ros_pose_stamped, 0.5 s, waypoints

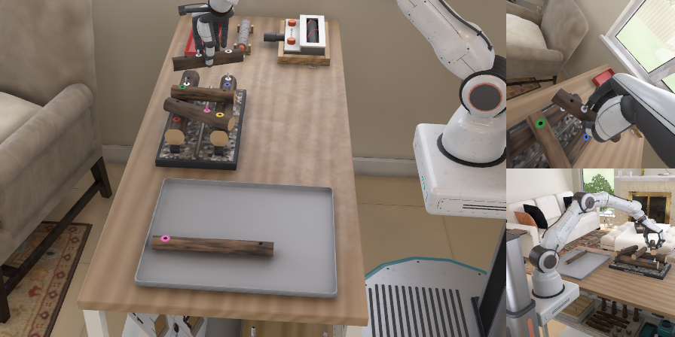R 771 -309 191, -1 -1 -100, 40 -92 0, 32, tips 22 40 176, 30 94 178, 5 94 178, -18 91 172, -39 93 155. Base. Camera 516 1390 1072, 5 -80 -60, -100 -8 2
pose: {position: {x: 0.7713, y: -0.3086, z: 0.1915}, orientation: {x: 0.979, y: 0.206, z: -0.004, w: 0.003}}
gripper: {position: 0.0323}
thumb: {thumb_x: 0.0219, thumb_y: 0.0402, thumb_z: 0.1761}
index: {index_x: 0.0296, index_y: 0.0940, index_z: 0.1778}
middle: {middle_x: 0.0053, middle_y: 0.0935, middle_z: 0.1776}
ring: {ring_x: -0.0179, ring_y: 0.0915, ring_z: 0.1725}
little: {little_x: -0.0392, little_y: 0.0926, little_z: 0.1550}
base: {forward: 0.0000, left: 0.0000, turn_left: 0.000}

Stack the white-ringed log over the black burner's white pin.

pose: {position: {x: 0.7756, y: -0.3241, z: 0.1649}, orientation: {x: 0.977, y: 0.212, z: 0.000, w: 0.008}}
gripper: {position: 0.0174}
thumb: {thumb_x: 0.0220, thumb_y: 0.0748, thumb_z: 0.1641}
index: {index_x: 0.0286, index_y: 0.0738, index_z: 0.1718}
middle: {middle_x: 0.0060, middle_y: 0.0822, middle_z: 0.1736}
ring: {ring_x: -0.0170, ring_y: 0.0876, ring_z: 0.1714}
